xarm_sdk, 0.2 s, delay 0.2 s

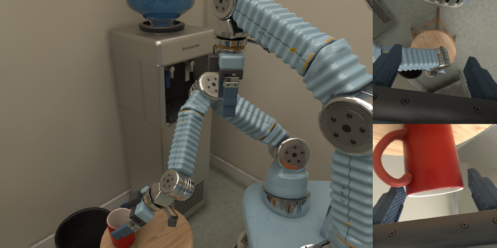R 598 -1 538, 75 -3 -66, 4 100 0, 94. L 310 -39 912, 0 0 -100, 0 100 0, 94. Camera 397 549 1187, 1 -87 -50, -100 -1 0
right.set_servo_cartesian([598.2, -1.4, 537.7, -179.9, 48.9, 177.9])
right.set_gripper_position(850)
left.set_servo_cartesian([310.4, -38.8, 911.7, 180.0, -0.1, -180.0])
left.set_gripper_position(850)

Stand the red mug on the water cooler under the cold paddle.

right.set_servo_cartesian([602.1, -1.6, 533.2, -179.9, 49.0, 177.9])
left.set_servo_cartesian([310.5, -38.7, 911.6, 180.0, -0.1, -180.0])
